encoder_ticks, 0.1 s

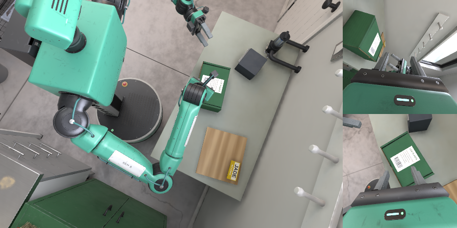R joints 63 23 -62 115 -117 81 15, 523 54 183, 23 52 -82, 92 -40 0, 63. L joints -19 77 0 132 -6 6 -12, 494 262 219, 68 -73 -7, 11 0 99, 62. Torso joints 673. Base. Camera 433 -272 1046, -4 18 -98, 98 21 0
2764,2310,1337,3361,720,2966,2216,63,1832,2924,2045,3550,1975,2118,1909,62,673,0,0,2048

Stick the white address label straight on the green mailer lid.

2772,2367,1372,3413,769,2987,2215,71,1832,2924,2045,3550,1975,2118,1909,62,673,0,0,2048
